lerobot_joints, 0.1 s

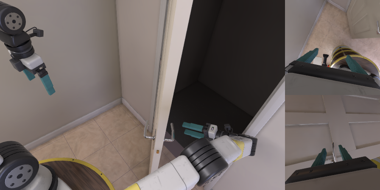R joints 20 70 -5 52 55 100 -51, 697 -161 924, -12 94 -31, 19 -28 -94, 50. L joints 3 -26 -10 120 -18 79 -6, 307 310 1200, 6 9 -99, 8 -99 -8, 110. Camera 139 -309 1664, 57 44 -70, 63 -77 3
{"right_j1.pos": 20.0, "right_j2.pos": 69.5, "right_j3.pos": -5.3, "right_j4.pos": 52.0, "right_j5.pos": 55.4, "right_j6.pos": 99.9, "right_j7.pos": -50.5, "right_grip.pos": 45, "left_j1.pos": 3.2, "left_j2.pos": -25.6, "left_j3.pos": -9.7, "left_j4.pos": 119.7, "left_j5.pos": -17.6, "left_j6.pos": 79.1, "left_j7.pos": -5.7, "left_grip.pos": 100}

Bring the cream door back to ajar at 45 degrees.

{"done": true}
